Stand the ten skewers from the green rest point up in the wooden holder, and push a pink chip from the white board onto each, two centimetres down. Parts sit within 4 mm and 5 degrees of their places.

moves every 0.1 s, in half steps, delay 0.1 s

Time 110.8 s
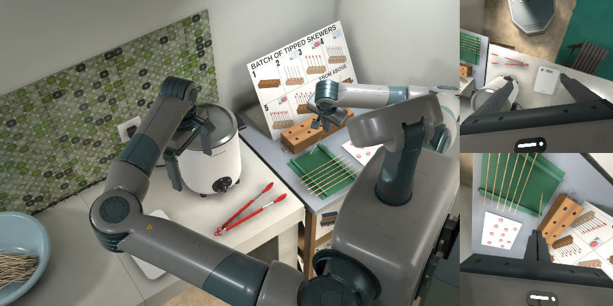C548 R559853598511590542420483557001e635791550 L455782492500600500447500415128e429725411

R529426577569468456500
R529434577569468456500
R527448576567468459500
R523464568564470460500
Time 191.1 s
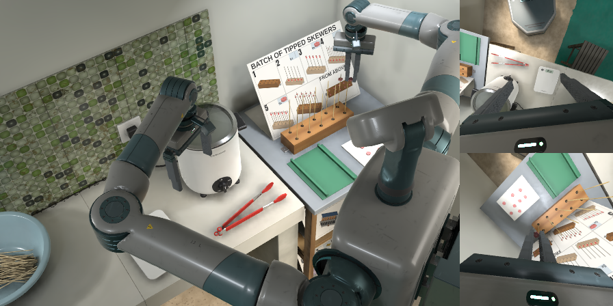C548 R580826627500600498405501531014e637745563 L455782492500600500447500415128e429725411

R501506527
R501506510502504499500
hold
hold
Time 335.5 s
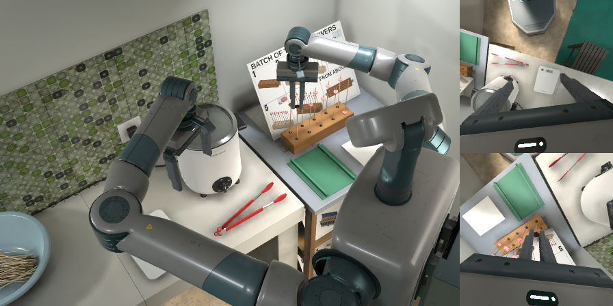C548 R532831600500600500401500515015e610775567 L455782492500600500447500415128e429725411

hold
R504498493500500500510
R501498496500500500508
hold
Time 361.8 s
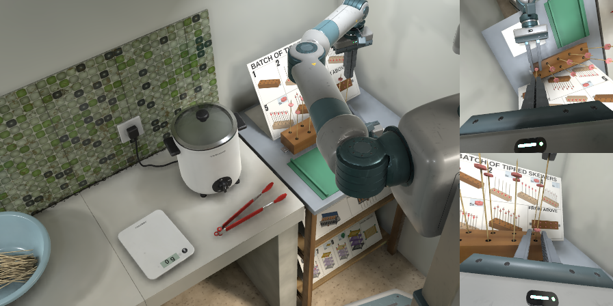C548 R578866632469505595595500531026e655844506 L579825629500600500405501469002e534750556

hold
R499498498500500500496
R499498498500500500496
R499498498500500500496
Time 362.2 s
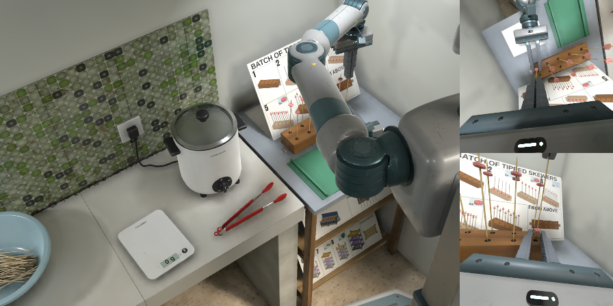C548 R578866632469505595595500531019e655844507 L579825629500600500405501469002e534750556

L499498496
R501496498500500500496
hold
R499498498500500500497
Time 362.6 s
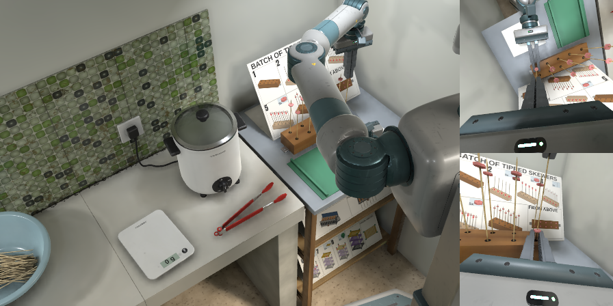C548 R578866632469505595595500531011e655844507 L579825629500600500405501469002e534750556

R499498498
hold
hold
hold
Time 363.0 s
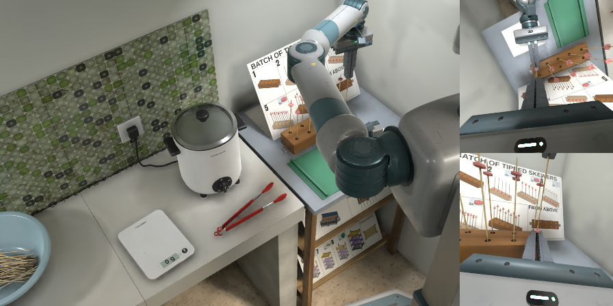C548 R578866632469505595595500531005e655844507 L578825629501600500405501469002e534750556

hold
hold
hold
L501502498
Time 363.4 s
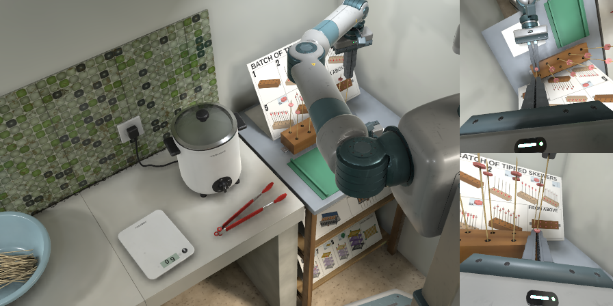C548 R578866632469505595595500531005e655844506 L578825629501600500405501469002e534750556

L501506498
L501510496
L499514496
R499492498502500499500 L499518496
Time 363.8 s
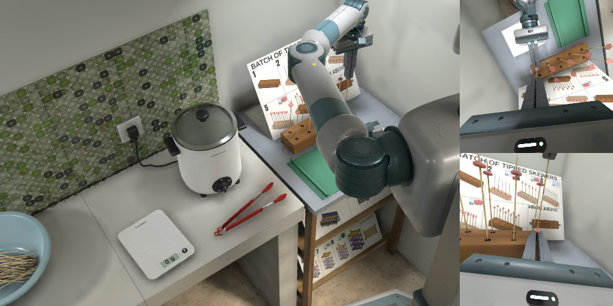C548 R578866632469506595595500531005e655844507 L579826629501600500405501469002e535750556

R499490498 L499522496
R500488500504500501500 L499524496
R500484500505500503500 L499524496
R500480500507500502500 L501524496
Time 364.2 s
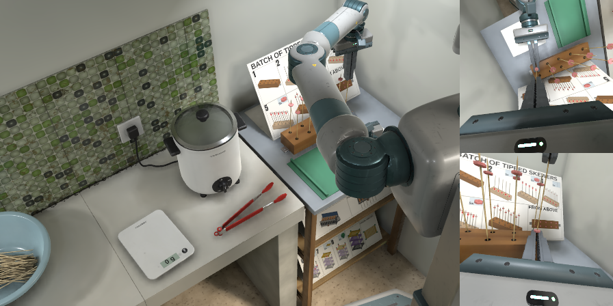C548 R578866632469505595595500531005e655844507 L579828629500600500405500469003e535751556

R499480498507500502500 L500524494
R499490496504500501500 L501520496
R499486496504500501500 L499522496
R499486496504500501500 L499522496
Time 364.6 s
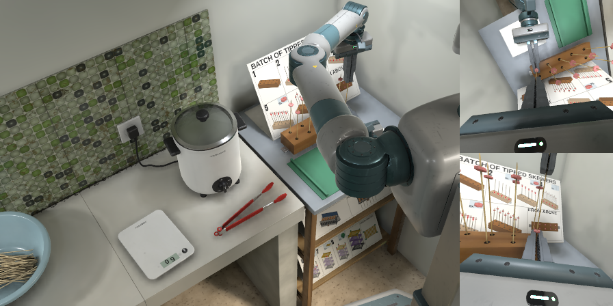C548 R578865632469502595595500531006e657844508 L579830629500600500405500469002e535753555

L501518496
L501514496
hold
hold
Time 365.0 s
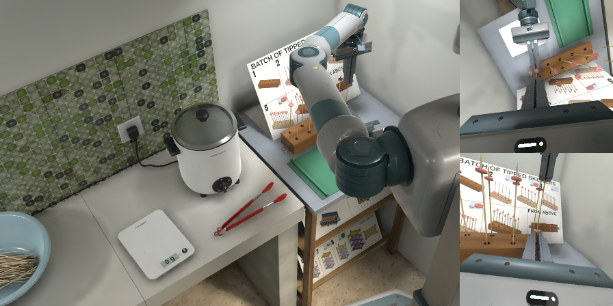C548 R578864632469501595595500531006e657844508 L579833629500600500405500469002e536754555

L499508496
L499508496500500500500
hold
hold
R499490496 L499508496502490499500
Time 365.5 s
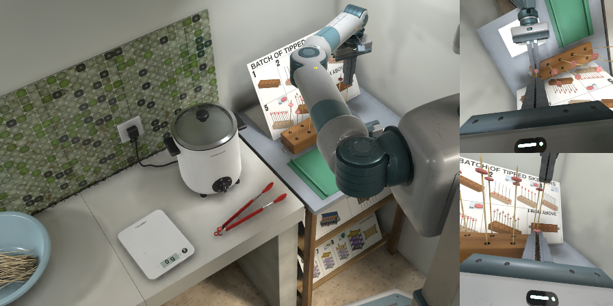C548 R578864632469501595595500531006e657844508 L579833629500600500405500469002e536754555

R499486496 L499508496502480499500
R499482496 L499510496500474500500
R499478498 L499510496500474500500
R499476498 L501510496500480500500
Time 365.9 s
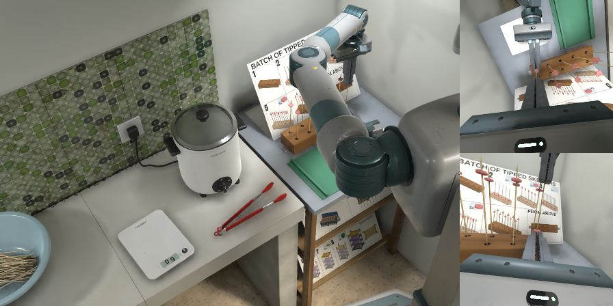C548 R578863632469501595595500531006e657844508 L579833629500600501408500460002e536754555

R499476498
R499478496
R499478498
hold
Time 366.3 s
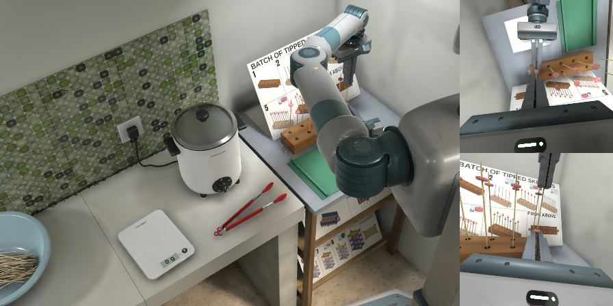C548 R578861632469501595595500531006e656844507 L579833629500600501412500453002e536755555

hold
hold
hold
hold
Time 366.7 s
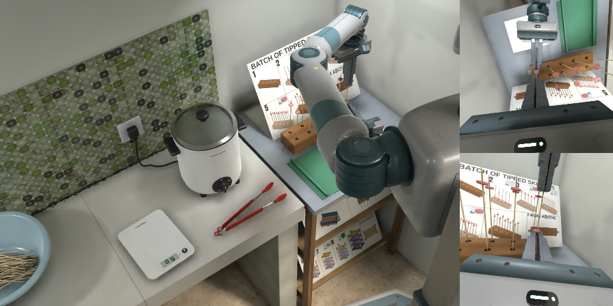C548 R578860632469501595595500531006e656844506 L579833629500600501412500453002e536755555

hold
R499490498 L501506496500492500500
R499484498 L501506496500482500500
R499480498 L501506496500476500500
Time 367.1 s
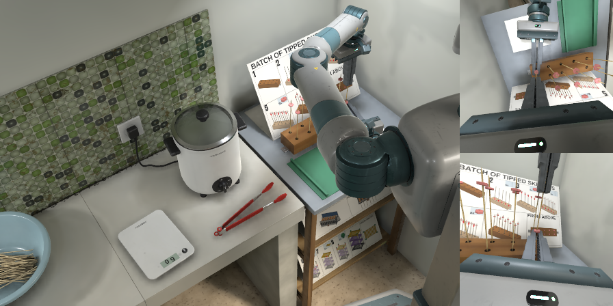C548 R578859632469501595595500531006e656844506 L579834629499600501413500450002e536755555

R499476498 L500506494499476498500
R499476496 L498506494500484500500
R499476496
L501508496500496500500
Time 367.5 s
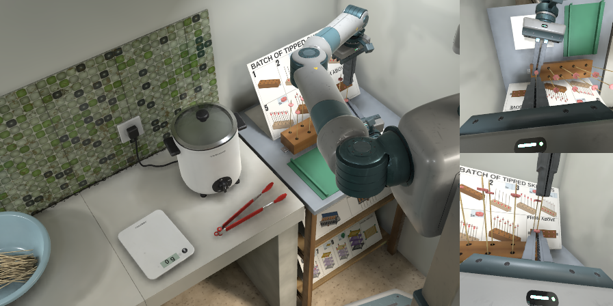C548 R578857632469501595595500531006e655845505 L579833629499600501420500440002e536755555

R499486498
L501510496
hold
hold
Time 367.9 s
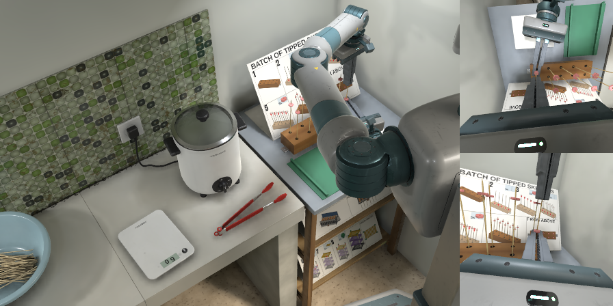C548 R578856632469501595595500531006e654845504 L579833629499600501421500439002e536755555

R499490498e505498511 L501506496499492498500
R499486498 L501506496500484500500
R499480498 L501506496500476500500
R499476498 L501506496500476500500
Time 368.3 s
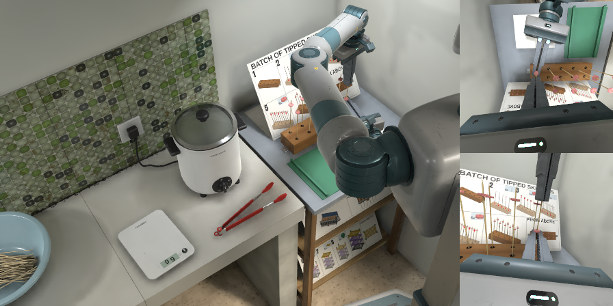C548 R578855632469501595595500531006e655844504 L579834629499600500424500435002e536755555

R499474498 L500508494500482500500
R499476496
R499482496
hold
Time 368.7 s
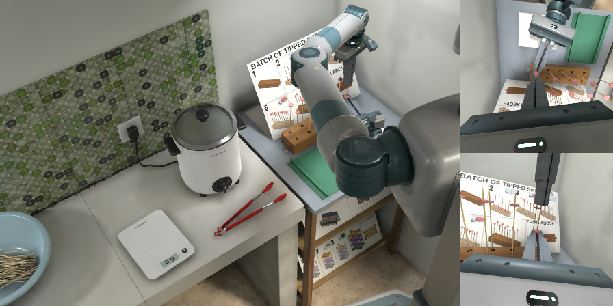C548 R578852632469501595595500531006e654845503 L579833629499600501431500428002e536755555

R498490499
hold
L501506496
hold
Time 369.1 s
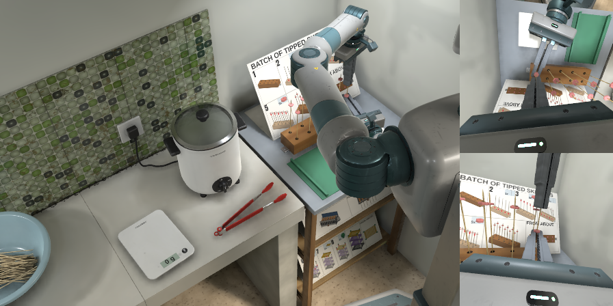C548 R578851632469501595595500531006e654845503 L579834629499600501431500428002e536755555

hold
hold
R499494496 L501504496499492498500
R499490496 L501504496499482498500
R499484496 L501504496500476500500
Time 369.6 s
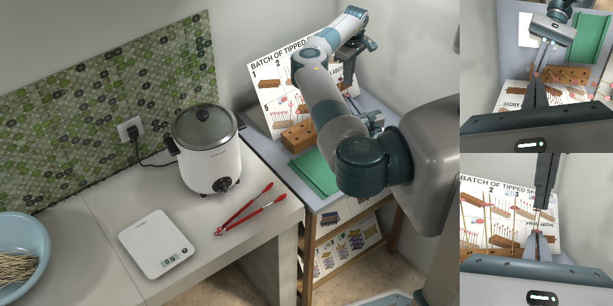C548 R578851632469500595595500531006e654845503 L579834629499600500432500427002e536755555

R499480498 L501504496500476500500
R499478498 L501506496500484500500
R499478496
hold
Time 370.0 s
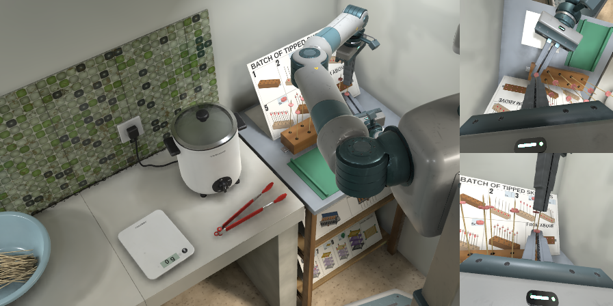C548 R578849632469501595595500531006e653845502 L578833629499600500442500419002e537755555

hold
hold
hold
hold
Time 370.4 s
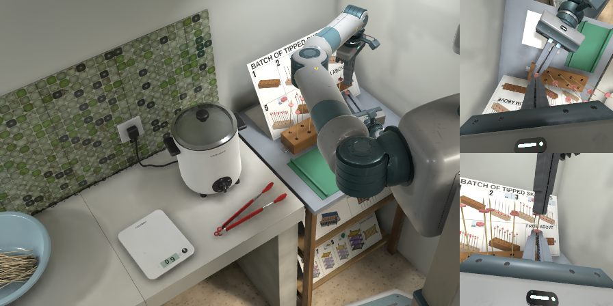C548 R578848632469501595595500531006e653845502 L578834629500600500443500418002e537755555

R497490497
R499486496
R499482498 L501508496
R499478498
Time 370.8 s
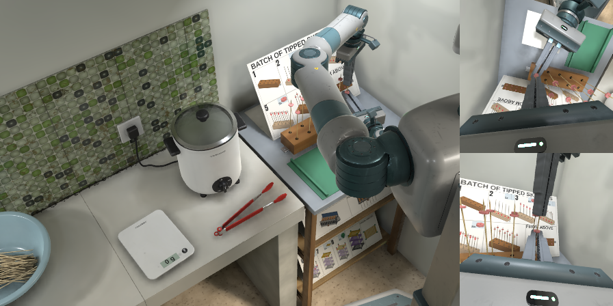C548 R578847632469501595595500531006e653845502 L578834629500600500443500418002e537755555

R499476496
R499476496
R497476497
R498474499
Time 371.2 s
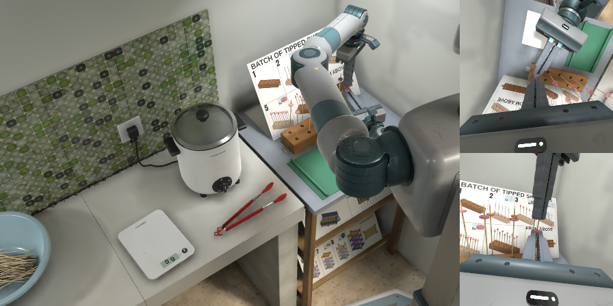C548 R578845632469501595595500531006e653845502 L578834629500600500443500418002e537755555

R498474499
R499474498
R499474496
R499474496
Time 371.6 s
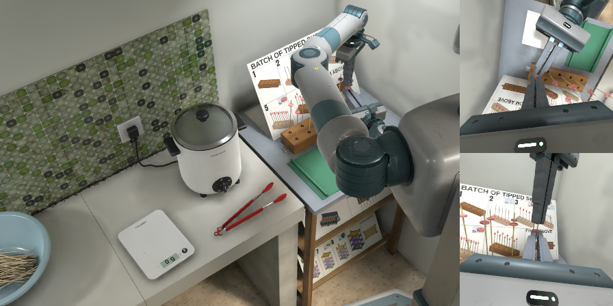C548 R578842632469501595595500531006e654845503 L578834629500600500443500418002e537755555

R499476498
R498478499
hold
hold
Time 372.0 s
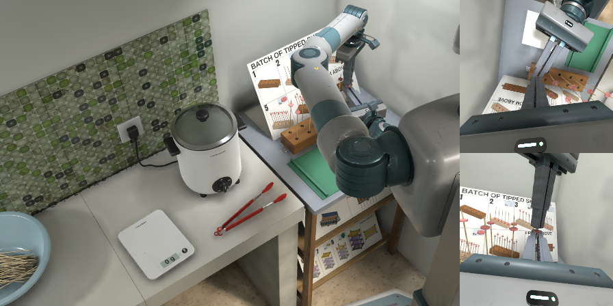C548 R578840632469501595595500531006e655845504 L578834629500600500443500418002e537755555

L502510493
R499492496
hold
hold
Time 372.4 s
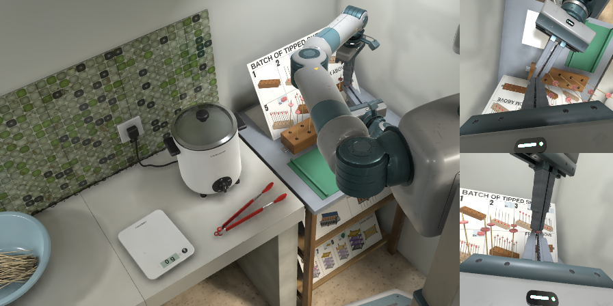C548 R578839632469501595595500531005e655845504 L578834629500600500443500418002e536755555

hold
R499502498 L503502495
R499506498 L503500495
R499510498 L503498495
R499514498
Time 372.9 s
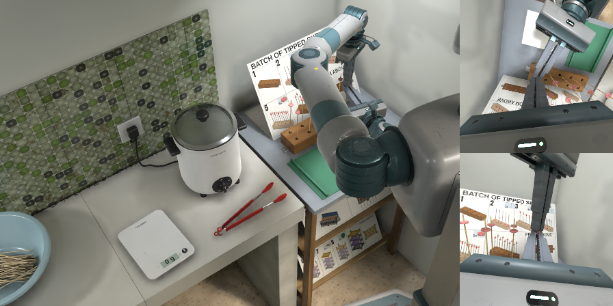C548 R578839632469500595595500531005e654845504 L578834629499600500443500418002e536755555

R501514498
hold
hold
hold
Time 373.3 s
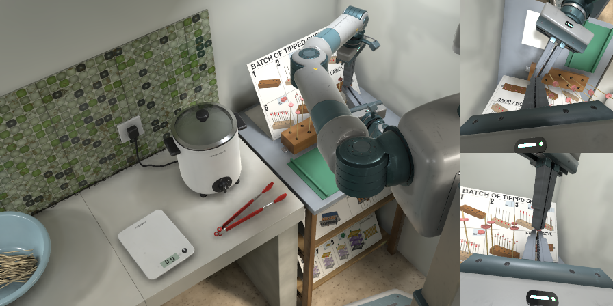C548 R577840632469500595595500531005e654845503 L579834629499600501443500418002e536755555

hold
hold
hold
hold
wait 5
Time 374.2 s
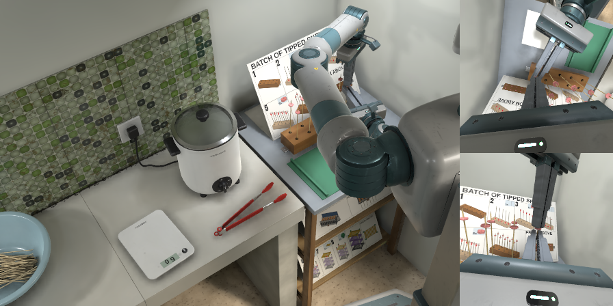C548 R578841632469500595595500531005e654845503 L579834629499600500443500418002e536755555

hold
hold
hold
hold
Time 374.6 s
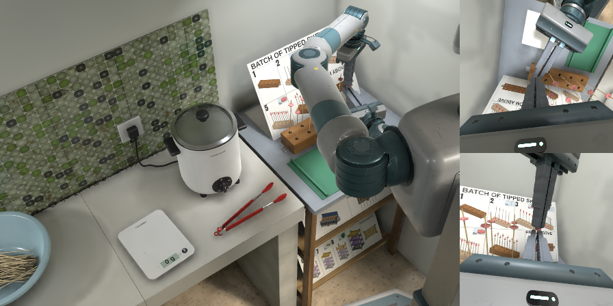C548 R578841632469500595595500531005e654845503 L579834629499600500443500418002e536755555

hold
hold
hold
hold
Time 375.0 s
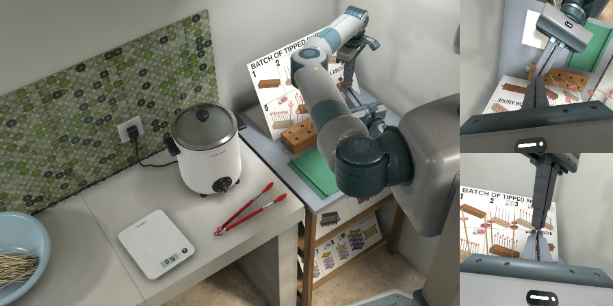C548 R578841632469500595595500531005e654845503 L579834629499600500443500418002e536755555

hold
hold
L499498496500500500512
hold
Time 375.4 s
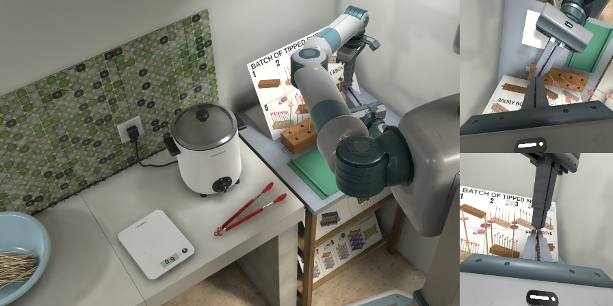C548 R578841632469500595595500531005e654845503 L579834629499600500443500418002e536755555

hold
hold
hold
hold
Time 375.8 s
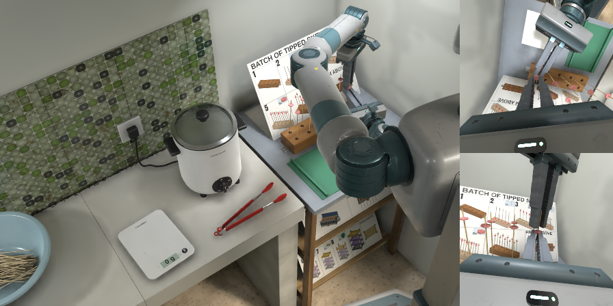C548 R578841632469500595595500531005e654845503 L578834629499600500443500418014e536755555

R499500498500500500507 L501494496
R499502498 L501488496
R501506498 L499480498500504500500
R501508498 L499474498500512500500
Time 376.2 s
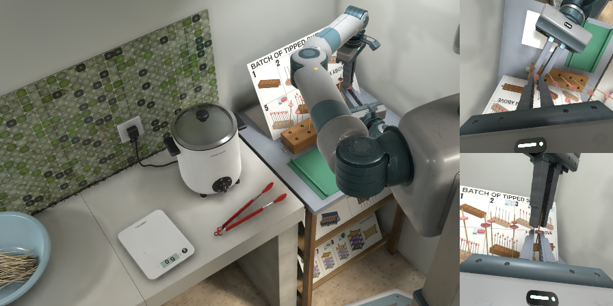C548 R578841632469500595595500531012e654845503 L579834629499600500443500418014e536755555

R501506498 L499472498500522500500
R499502498 L501472498500532500500
R499500498 L499474496500536500500
L499478496500536500500
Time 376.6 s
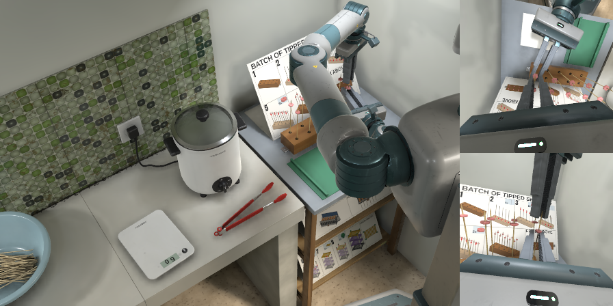C548 R578843632469500595595500531012e653845502 L579829629499600500434500425014e536752556

L499484496500528500500
hold
hold
hold
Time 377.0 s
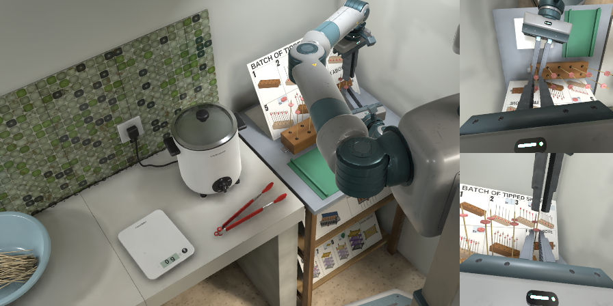C548 R578843632469500595595500531012e653845502 L579827629499600500422500438014e535751556

hold
hold
hold
hold
